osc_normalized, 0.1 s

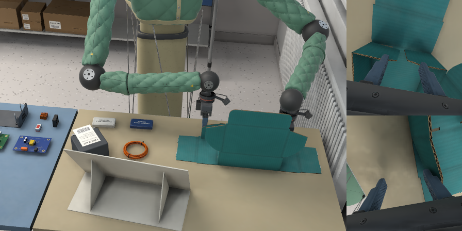R 596 141 886, 21 -4 -98, 96 -17 21, 70. L 774 426 942, 1 0 -100, 98 -19 1, 58. Base. Camera 2065 -177 2147, -77 9 -63, 9 100 4

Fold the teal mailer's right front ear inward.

[0.075, 0.068, 0.040, 0.009, 0.099, -0.004, -0.28, 0.000, 0.000, 0.000, 0.000, 0.000, 0.000, -0.09, 0.000, 0.000, 0.000]
